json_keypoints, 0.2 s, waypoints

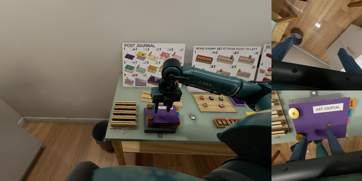R 367 -264 130, 0 0 -100, -29 -96 0, 46. L 321 329 415, 0 0 -100, 0 100 0, 110. Base. Head -22 42. Camera 107 -31 541, 69 -28 -67, -37 -93 0
{"right": {"points": [366.5, -263.8, 249.8, 376.8, -232.6, 129.7, 357.4, -296.2, 129.9]}, "left": {"points": [320.9, 329.0, 534.6, 320.8, 393.9, 414.6, 321.0, 263.9, 414.7]}, "base": [0.0, 0.0, 0.000], "head": [-0.383, 0.732]}

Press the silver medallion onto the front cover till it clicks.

{"right": {"points": [356.1, -319.7, 257.8, 366.1, -288.7, 137.6, 346.7, -352.2, 138.0]}, "left": {"points": [320.9, 329.1, 534.6, 320.9, 394.1, 414.6, 321.0, 264.1, 414.6]}, "base": [-0.1, 0.0, 0.000]}
